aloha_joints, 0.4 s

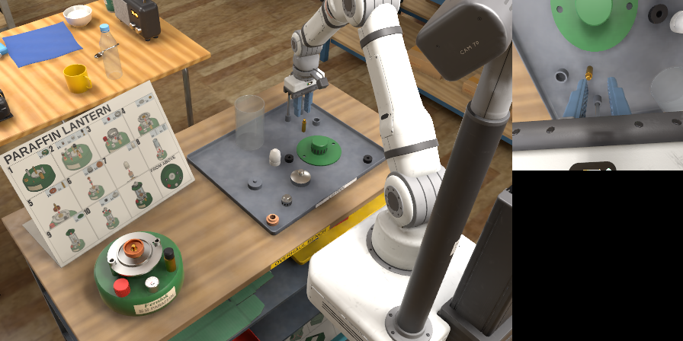R joints 19 41 98 0 43 -14, 591 -183 95, -1 1 -100, 8 100 1, 26. Torso joints 559. Base. Camera -321 721 1074, 56 -45 -69, -63 -78 0
[0.332, 0.707, 1.703, 0.003, 0.744, -0.250, 0.23, 0.559, 0.000, 0.000, 0.000]

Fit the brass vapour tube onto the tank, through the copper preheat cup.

[0.356, 0.753, 1.670, 0.003, 0.731, -0.266, 0.23, 0.559, 0.000, 0.000, 0.000]
